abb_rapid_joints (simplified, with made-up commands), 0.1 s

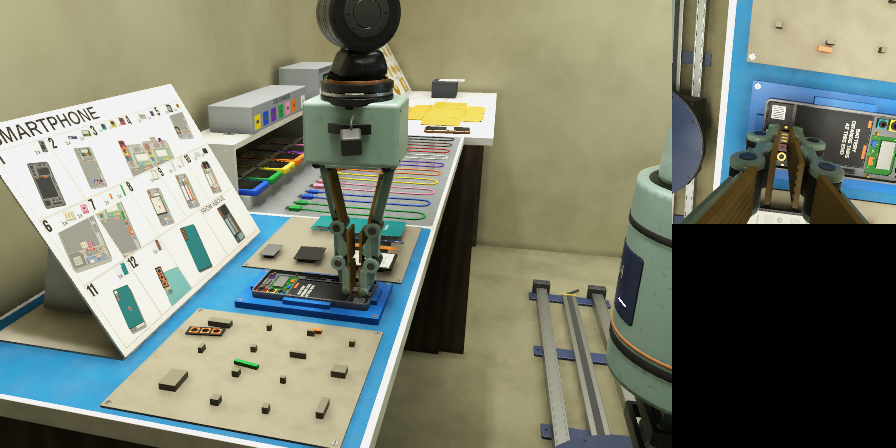R joints -29 34 130 0 16 -62, 534 275 840, 0 0 -100, 100 1 0, 9. Torso joints 78. Camera 363 976 1181, 26 -90 -35, -96 -27 -1
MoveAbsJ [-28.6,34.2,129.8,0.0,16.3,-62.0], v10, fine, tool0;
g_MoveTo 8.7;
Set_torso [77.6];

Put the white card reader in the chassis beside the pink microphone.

g_MoveTo 23.7;
